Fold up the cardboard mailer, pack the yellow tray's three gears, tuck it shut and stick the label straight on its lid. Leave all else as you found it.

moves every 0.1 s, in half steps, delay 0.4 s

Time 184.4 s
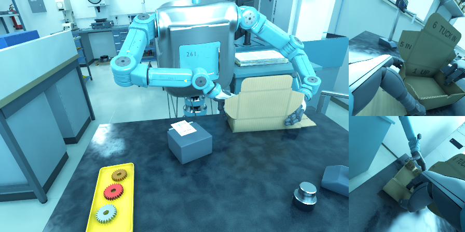C529 R546612436511599500599489502007t517531623i520559624m506547566e446556437 L594612436409541495495500600096t515520618i521383617m504386621e643567529

R502482501500500504500t499496501i498507502m500498506
R503468499500500509500t499496501i496508502m500498507
R504458500502500514500t499497501i497505501m500498506 Lt500498500
R504458502501500516500i497502500m500499504
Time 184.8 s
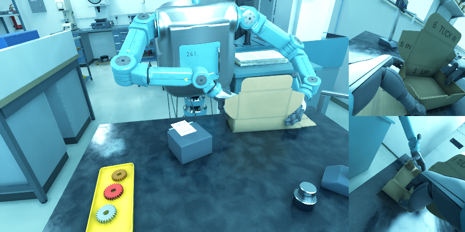C529 R546611436510599500599490501007t517531623i520559624m506547564e446555437 L594612436409541495495500600096t515520618i521383617m504386621e643567529

R502474501499500511500t499499500
Rm500500502
hold
hold
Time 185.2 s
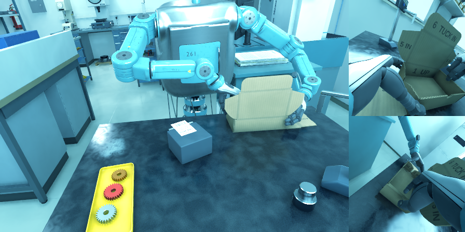C529 R546604436503600500600497502014t516526624i517567626m507544572e449551435 L594612436409541495495500600096t516520618i521383617m504386621e643567529

R516500503500516500500t500496500i500504500 L502500501t499500500i500501500m500501500
R530500506500532500500t500491500i500509500 Lt500500501i500501500
R539498508500538500500t500486500i500514500 L504500500t499501500i500499500m500499500
R537498507500538500500t500488500i500512500 Lt501501499i500498499m500498499
R537498507500536500500e543510503 Lt501501498i500497498m500497498
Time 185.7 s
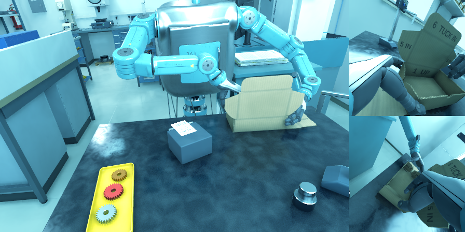C529 R546602436500600500600500502014t516526624i516568626m507544574e451548434 L594612436409541495495500600096t516520618i521383617m504386621e643567529

R536498508500536500500 L504500500t501502498i500497498m500497498
R534498508498538499500 L527492500t499502499i500498499
R532504507498538499500 L551482500t499503499i500501500m500497498e504494506
R528520507500530500500 L570474503i500501500m500498498
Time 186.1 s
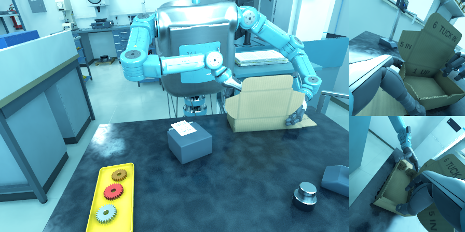C529 R553601437499600500597501476033t515514624i516580626m507544574e458551434 L595612436409541495495500600096t515521618i521382617m504385621e643567529

R522540504500520500500 L575466501t500502499
R513558502500510500500 L569462500495508496500e505490494
R504568502 L556462498491516491500
R500558500 L541468498486522487500
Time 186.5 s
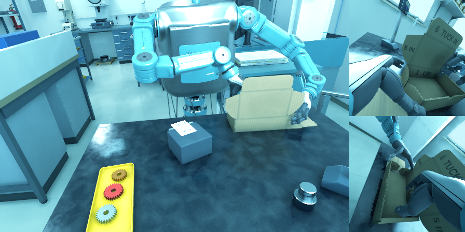C529 R561601439500600500587500451037t515511624i516583626m507544574e468554436 L601610436409541495494500600096t515524616i521380615m504381618e643566529

R500542500 L530472497482526482500
R500530500 L523474498482528482500
R499526502e498508504 L521474497483526485500
R496524503i500501500 L514484498489516490500
